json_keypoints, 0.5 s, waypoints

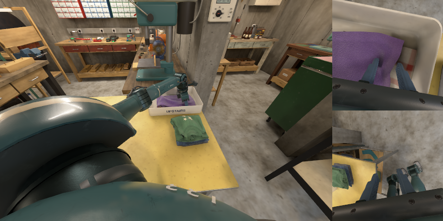R 341 -211 1018, 23 29 -93, -35 -87 -36, 42. L 634 398 853, 26 -16 -95, -67 -74 -6, 41. Base. Head 45 41. Camera 89 59 1341, 54 53 -66, 70 -71 0
{"right": {"points": [314.0, -246.6, 1129.8, 351.9, -184.5, 1029.4, 330.6, -238.0, 1007.3]}, "left": {"points": [603.5, 416.8, 967.6, 613.9, 375.4, 851.3, 655.1, 420.5, 855.0]}, "base": [0.0, 0.0, 0.000], "head": [0.779, 0.720]}

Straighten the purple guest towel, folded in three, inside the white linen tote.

{"right": {"points": [313.9, -246.3, 1130.0, 351.8, -184.2, 1029.6, 330.5, -237.7, 1007.5]}, "left": {"points": [599.6, 412.5, 968.1, 608.5, 369.5, 851.7, 652.9, 418.2, 855.8]}}
